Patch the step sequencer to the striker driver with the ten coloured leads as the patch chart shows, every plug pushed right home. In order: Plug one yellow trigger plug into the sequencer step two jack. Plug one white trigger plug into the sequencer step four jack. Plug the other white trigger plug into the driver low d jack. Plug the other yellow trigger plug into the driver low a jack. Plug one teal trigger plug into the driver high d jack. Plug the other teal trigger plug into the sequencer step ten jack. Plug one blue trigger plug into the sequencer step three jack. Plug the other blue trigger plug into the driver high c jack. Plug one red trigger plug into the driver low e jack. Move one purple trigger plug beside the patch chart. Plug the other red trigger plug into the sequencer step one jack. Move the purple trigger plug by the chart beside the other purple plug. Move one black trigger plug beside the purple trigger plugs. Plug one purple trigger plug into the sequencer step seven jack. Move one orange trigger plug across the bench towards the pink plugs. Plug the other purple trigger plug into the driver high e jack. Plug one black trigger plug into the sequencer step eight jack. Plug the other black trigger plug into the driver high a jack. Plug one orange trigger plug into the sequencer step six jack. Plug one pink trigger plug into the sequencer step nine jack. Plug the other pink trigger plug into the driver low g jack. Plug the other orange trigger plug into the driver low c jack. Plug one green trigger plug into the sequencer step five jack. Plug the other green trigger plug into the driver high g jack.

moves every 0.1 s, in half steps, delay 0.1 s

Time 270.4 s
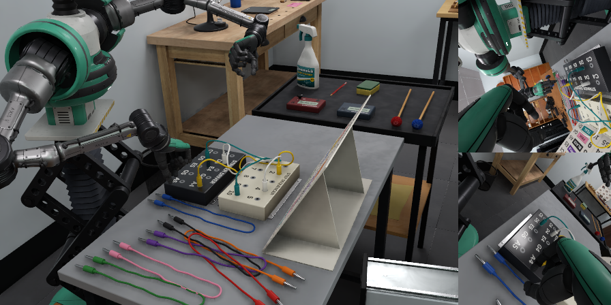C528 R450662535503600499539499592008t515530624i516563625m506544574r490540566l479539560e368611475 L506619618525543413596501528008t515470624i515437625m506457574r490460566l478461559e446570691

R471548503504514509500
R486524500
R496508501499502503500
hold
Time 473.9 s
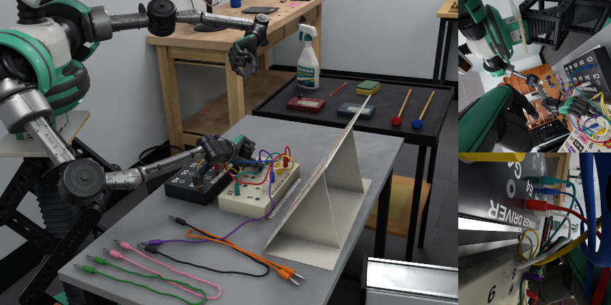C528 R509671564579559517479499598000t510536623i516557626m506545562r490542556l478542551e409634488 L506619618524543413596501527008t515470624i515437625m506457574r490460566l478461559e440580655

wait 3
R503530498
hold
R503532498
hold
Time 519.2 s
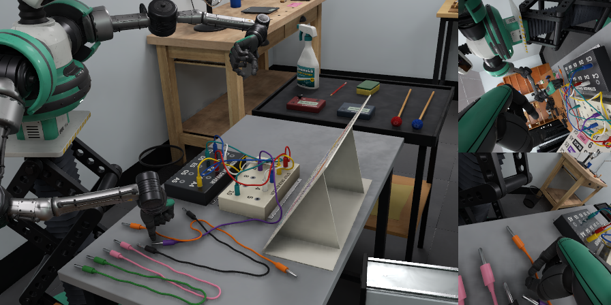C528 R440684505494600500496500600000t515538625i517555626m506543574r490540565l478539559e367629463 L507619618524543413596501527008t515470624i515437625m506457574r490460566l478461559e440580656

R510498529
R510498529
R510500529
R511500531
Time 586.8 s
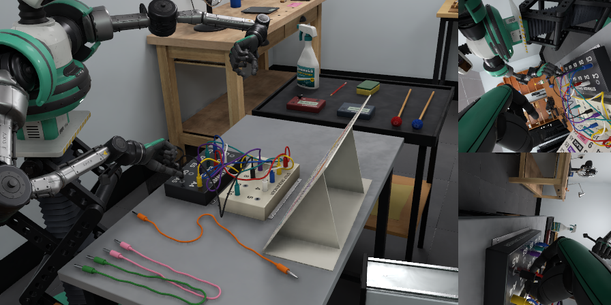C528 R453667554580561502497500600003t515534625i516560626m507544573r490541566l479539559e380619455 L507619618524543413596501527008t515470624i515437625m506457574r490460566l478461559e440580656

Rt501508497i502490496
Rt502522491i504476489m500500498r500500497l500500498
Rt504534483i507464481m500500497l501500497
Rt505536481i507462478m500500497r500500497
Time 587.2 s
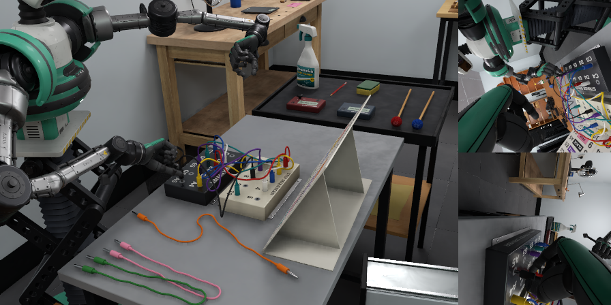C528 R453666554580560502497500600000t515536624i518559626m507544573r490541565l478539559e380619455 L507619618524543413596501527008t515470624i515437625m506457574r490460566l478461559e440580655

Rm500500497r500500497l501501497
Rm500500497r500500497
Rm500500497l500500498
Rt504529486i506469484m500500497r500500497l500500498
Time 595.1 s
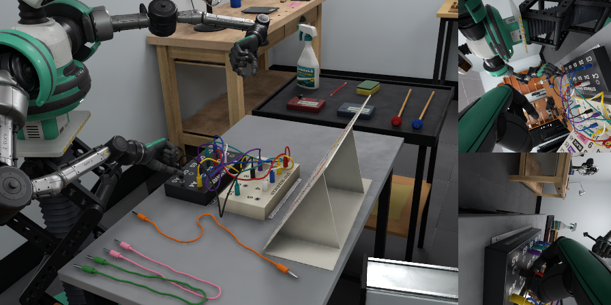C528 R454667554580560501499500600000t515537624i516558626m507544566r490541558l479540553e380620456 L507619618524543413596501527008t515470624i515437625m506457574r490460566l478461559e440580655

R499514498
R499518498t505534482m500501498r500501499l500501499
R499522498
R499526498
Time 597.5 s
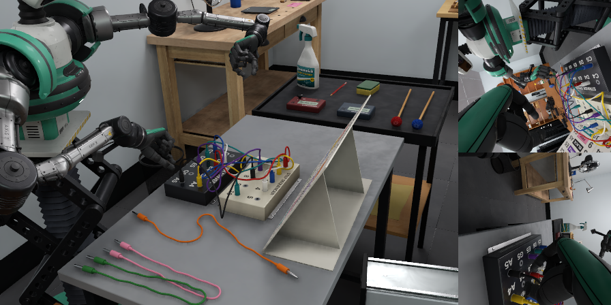C528 R449658552558581500499501600009t514530624i515564626m507544570r490541563l479540556e388610452 L507619618524543413596501527008t515470624i515437625m506457574r490460566l478461559e440580656

R505462465500512556500r500500502
R504478446503524551500m500500502r500500502l500500502
R502496428504534545500m500500502
R494518417505540535500
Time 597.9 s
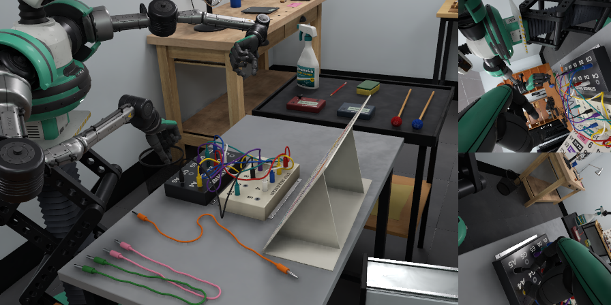C528 R448652545523597498507501600009t515530624i515564626m506544572r490540565l478539558e393604451 L507619618524543413596501527008t515470624i515437625m506457574r490460566l478461559e440580656

R482534413504542527500m500500501l501500501
R473546414505544521500m500500501
R466550419504546517500
R458558432503548512500
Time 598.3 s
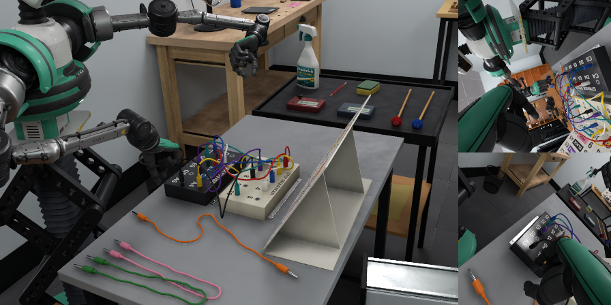C528 R444658527501600499536501593009t515530624i515564626m506544574r490540566l479539560e381593445 L507619618524543413596501527008t515470624i515437625m506457574r490460566l478461559e440580655

R451560449503548508500
R455552470502540503500
R465536485501528502500
R482518495500516500500
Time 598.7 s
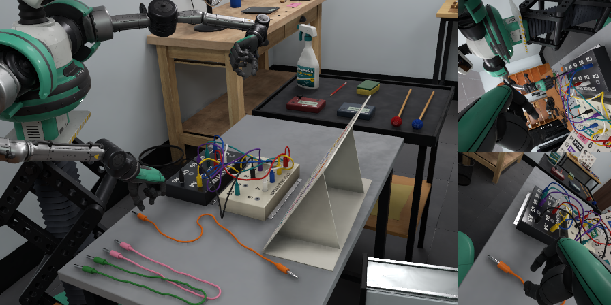C528 R434670516495600503566501575009t515530624i515564626m506544574r490540566l479539560e371580443 L507619618524543413596501527008t515470624i515437625m506457574r490460566l478461559e440580655

R494506499
hold
hold
R493510515500496500500
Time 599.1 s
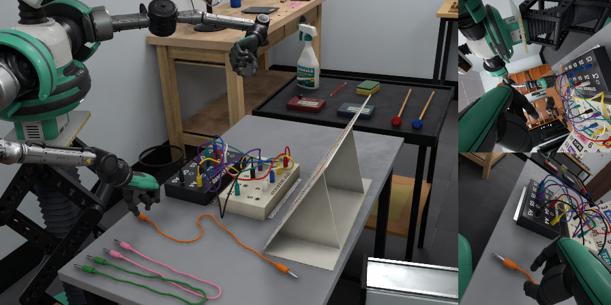C528 R433672516495600503569501572009t515530624i515564626m506544574r490540566l479539560e371580443 L507619618524543413596501527008t515470624i515437625m506457574r490460566l478461559e440580655

R489522530
R482532541502494499500
R482536544501494497500
R487538531
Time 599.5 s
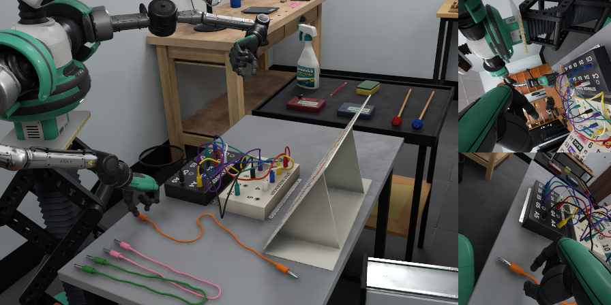C528 R430677522495600504567501574009t515530624i515564626m506544574r490540566l479539560e374588443 L507619618524543413596501527008t515470624i515437625m506457574r490460566l478461559e440580655

R494536516500498500500
R498528504
R498518501
hold
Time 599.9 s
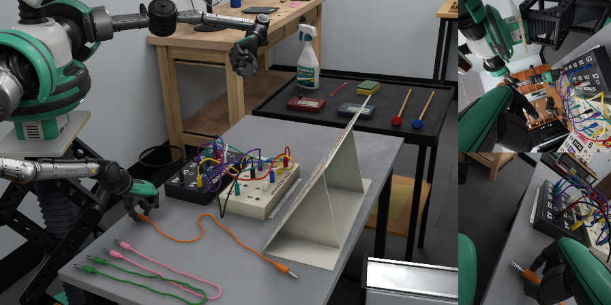C528 R429683525495600503566501575009t515530624i515564626m506544574r490540566l479539560e375593444 L507619618524543413596501527008t515470624i515437625m506457574r490460566l478461559e440580656

R499504498
hold
hold
Rt500504500i500496500
hold
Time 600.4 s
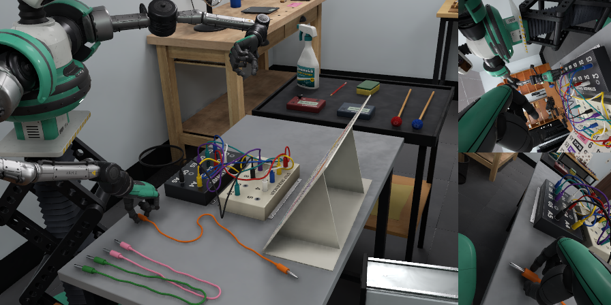C528 R429684526496600504566500575008t515530624i516563625m506544574r490540566l479539560e375594444 L507619618524543413596501527008t515470624i515437625m506457574r490460566l478461559e440580655

Ri500496500
Rt500503500i501494500
Rt500503500
Rt500499500i501497499
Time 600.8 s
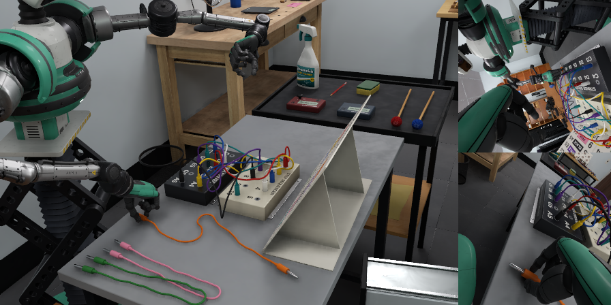C528 R429684526496600504566500575003t515534624i516561626m506544574r490540566l479539560e375594444 L507619618524543413596501527008t515470624i515437625m506457574r490460566l478461559e440580656

Rt500504498i501493497m500500499r500500499l500500499
Rt501510497i502488496m500500497r500500497l500500497
Rt501515495i502486495
Rm500500497r500500497
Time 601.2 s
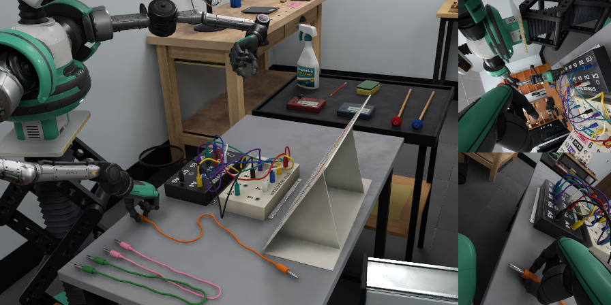C528 R429684526496600504566500575001t515535624i516558625m506544572r490540564l479539557e375594444 L507619618524543413596501527008t515470624i515437625m506457574r490460566l478461559e440580655

Rm500500497r500500497l501501498
Rm500500497l501501498
Rt502513496m500500497r500500497l501501498
Rm500500497r500500497l500500498
R499504496503500505500
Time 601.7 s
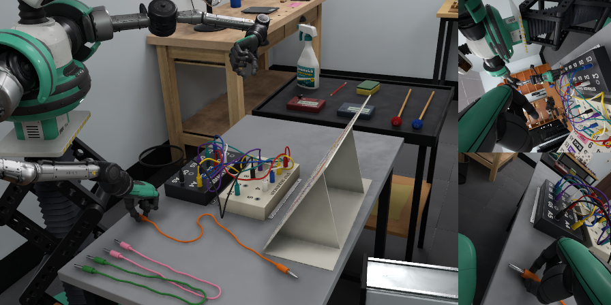C528 R429684526496600504566500575001t515535624i516558625m506544568r490540561l479541555e375594444 L507619618524543413596501527008t515470624i515437625m506457574r490460566l478461559e440580655

R501504494509500513500m500500497r500501497l500500498
R503506493515500521500
R506506491521500527500
R506506491526500531500m500501497r499501498l500501498
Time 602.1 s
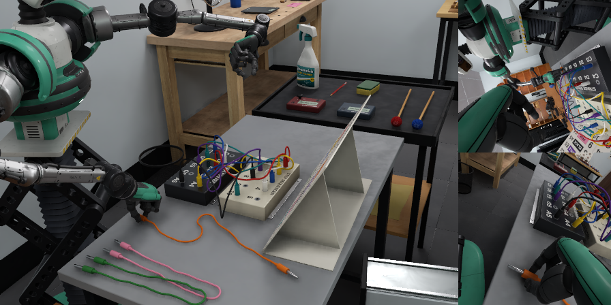C528 R429684525486598512566500575001t515535624i516558625m506544565r490541558l479541552e376593444 L507619618524543413596501527008t515470624i515437625m506457574r490460566l478461559e440580655

R506506491526500531500
R507506493526500531500
R507506493526500531500r500502499
R507506493526500531500
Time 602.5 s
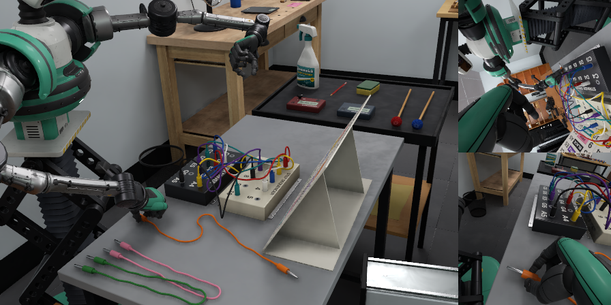C528 R430684525463587532565500576002t516535624i516558625m506545563r490542556l478542551e379598446 L507619618524543413596501527008t515470624i515437625m506457574r490460566l478461559e440580656

R507508493526502531500
R507506493525502529500e519530514
R507506493521500524500
R505504494514500517500
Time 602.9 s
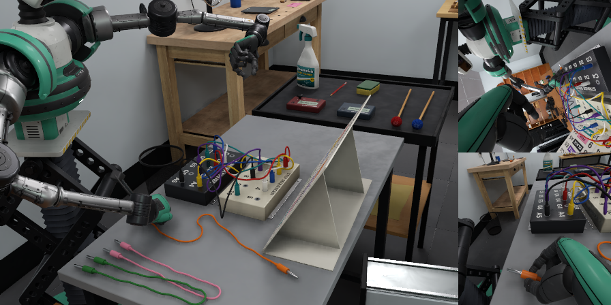C528 R431684524449574545566500575002t517535624i516558625m506545563r490543555l478542551e381603447 L507619618524543413596501527008t515470624i515437625m506457574r490460566l478461559e440580655

R502504496508500509500
hold
hold
R501498497
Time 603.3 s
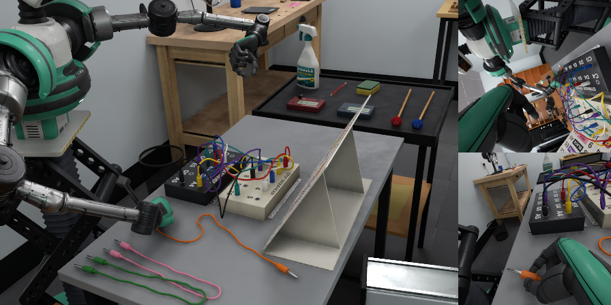C528 R431684524445568548566500575002t517535624i516558625m506545563r490543555l478542551e383606449 L507619618524543413596501527008t515470624i515437625m506457574r490460566l478461559e440580655

R501490497
R502474499497500499500
R503458498496500498500
R505448494493498490500
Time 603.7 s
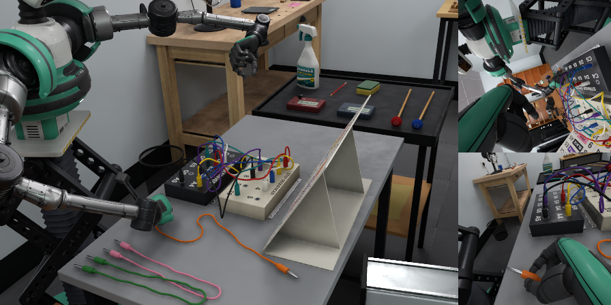C528 R431681524445569547566501575002t516535624i516558625m506545563r490543555l478542551e382604448 L507619618524543413596501527008t515470624i515437625m506457574r490460566l478461559e440580655

R506444491488498482500
R509444489481498476500
R511446485479496473500
R513448484478496471500t500514495
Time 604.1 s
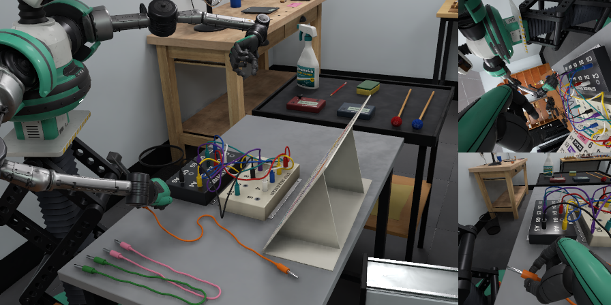C528 R433669521456582537564500577002t516535624i516558625m506545563r490543555l478542551e378592444 L507619618524543413596501527008t515470624i515437625m506457574r490460566l478461559e440580655

R510450483477496470500
R510450483479496469500
R511450485479496469500
R511452485479496469500
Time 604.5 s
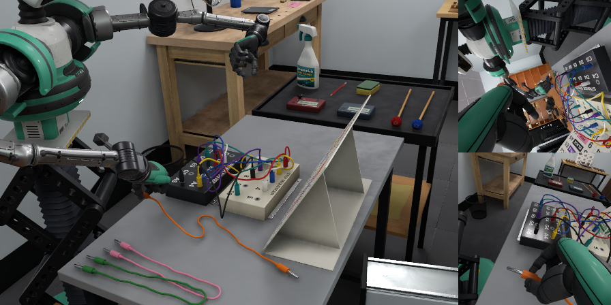C528 R436660517473593524562498578002t516535624i516558625m506545563r490543555l478542551e374583443 L507619618524543413596501527008t515470624i515437625m506457574r490460566l478461559e440580655

R511452485480496470500
R518450480481496472500
R527450476482498474500
R545448469485498479500
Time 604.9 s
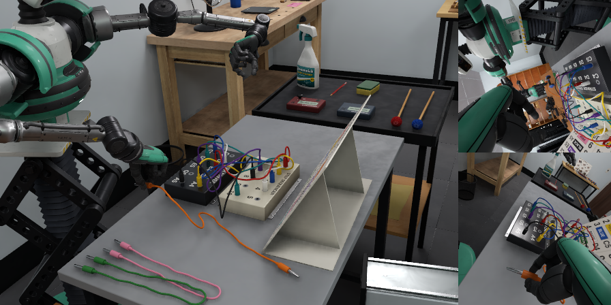C528 R440650513493599508560497580002t515535624i516558625m506545563r490543555l478542551e368573443 L507619618524543413596501527008t515470624i515437625m506457574r490460566l478461559e440580655

R563444462488498482500
R574442456490498485500
R577442457491498487500
R577442457491498487500
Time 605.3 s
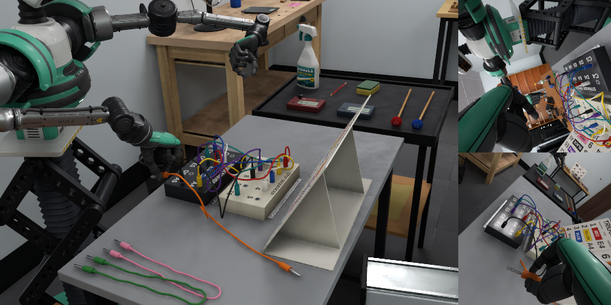C528 R453639504506600500558497581002t515535624i516558625m506545563r490543555l478542551e367572443 L507619618524543413596501527008t515470624i515437625m506457574r490460566l478461559e440580655

R577440457491498487500
R578442459491500487500
R578444466491500487500
R578456490490498485500
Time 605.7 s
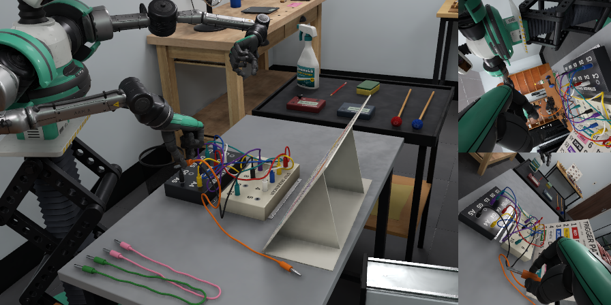C528 R472625494516599493557497582002t515535624i516558625m506545563r490543555l478542551e376580443 L507619618524543413596501527008t515470624i515437625m506457574r490460566l478461559e440580655

R580468518490498485500e571552515
R580480547491500487500
R583484564491500487500
R581490573493500486500
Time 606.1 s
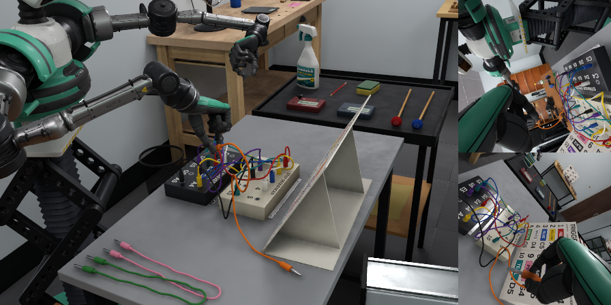C528 R487620500523596488557497582002t515535624i516558625m506545563r490543555l478542551e389589446 L507619618524543413596501527008t515470624i515437625m506457574r490460566l478461559e440580655

R581490573493500486500
R580490571493498486500
R580490571493498486500
R573496578491498484500
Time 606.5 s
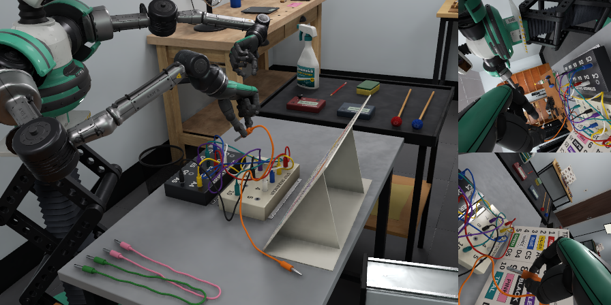C528 R504618514532593483556496583002t515535624i516558625m506545563r490543555l478542551e408597456 L507619618524543413596501527008t515470624i515437625m506457574r490460566l478461559e440580655

R563504585491500484500
R553512592491500484500
R545518598493498486500e550506563
R540522601493498486500
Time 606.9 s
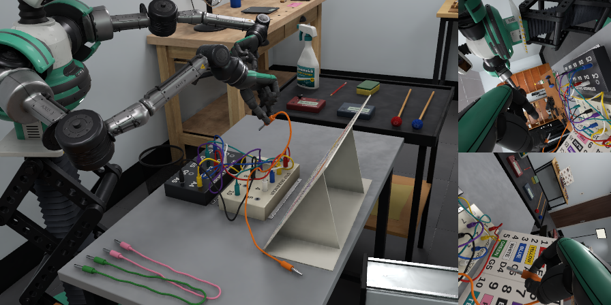C528 R518619531540589478555496583002t515535624i516558625m506545563r490543555l478542551e422600469 L507619618524543413596501527008t515470624i515437625m506457574r490460566l478461559e440580655

R540522601491500484500
R536522602491500484500
R527522600491498484500
R498520593493498483500
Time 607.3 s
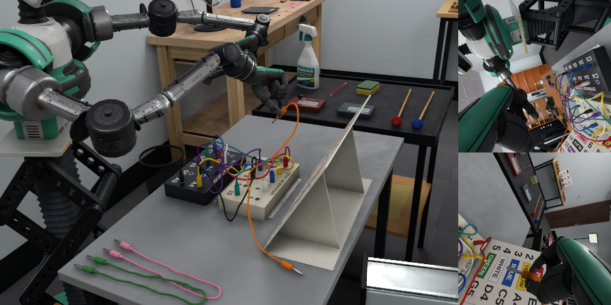C528 R527623551548583472554496584002t515535624i516558625m506545563r490543555l478542551e432601484 L507620618524543413596501527008t515470624i515437625m506457574r490460566l478461559e440580655

R467516586492498481500
R443518576492498481500
R436524566490498482500
R454540546493498486500
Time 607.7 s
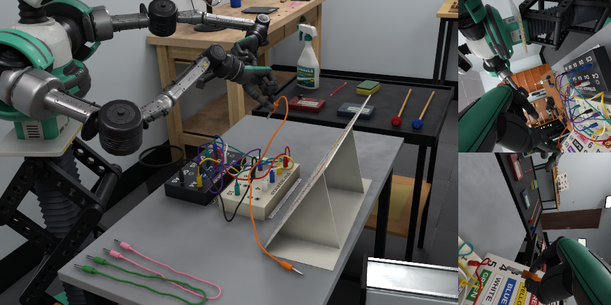C528 R520626568558575468553495585002t515535624i516558625m506545563r490543555l478542551e434605493 L507619618524543413596501527008t515470624i515437625m506457574r490460566l478461559e440580655

R479560526494498487500e491526508
R498574511493500490500
R503578505494500492500
R505580504497498492500
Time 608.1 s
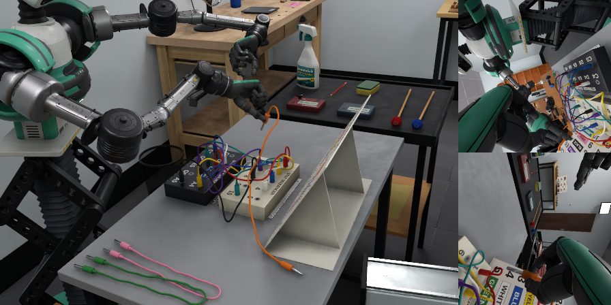C528 R517638573564568465552495585002t515535624i516558625m506545563r490543555l478542551e432610495 L507620618524543413596501527008t515470624i515437625m506457574r490460566l478461559e440580655

R505576504497498492500
R504558502495500493500
R502540503497500495500
R501520502
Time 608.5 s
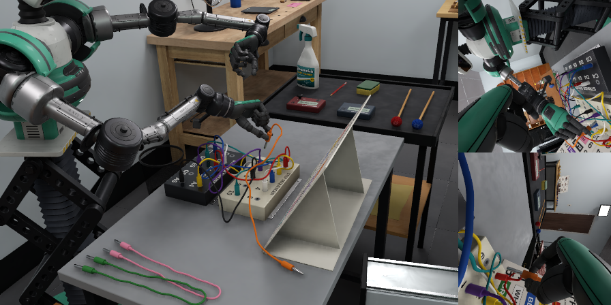C528 R518652574568564463552495585002t515535624i516558625m506545563r490543555l478542551e429617498 L507619618524543413596501527008t515470624i515437625m506457574r490460566l478461559e440580655

hold
hold
hold
Rt502514495i502488496
hold
